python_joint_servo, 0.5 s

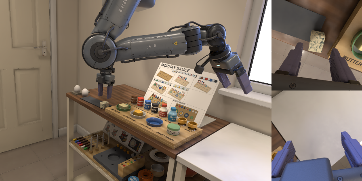R joints -31 4 0 138 2 -69 -3, 372 -262 294, 61 -4 -79, 5 -100 9, 94. L joints 10 61 -122 118 33 -54 -55, -45 264 83, 0 0 -100, 73 -68 1, 53. Torso joints 648. Base. Camera -137 -888 453, 22 94 -27, 98 -20 9
right.servo_j([-0.549, 0.071, -0.002, 2.409, 0.035, -1.203, -0.059])
right.gripper.move(0.094)
left.servo_j([0.176, 1.058, -2.138, 2.063, 0.571, -0.943, -0.952])
left.gripper.move(0.053)
torso.move(0.648)
base.move(0.000, 0.000, 0.000)

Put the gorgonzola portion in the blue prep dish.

left.servo_j([0.164, 1.010, -2.097, 1.960, 0.477, -0.907, -0.857])
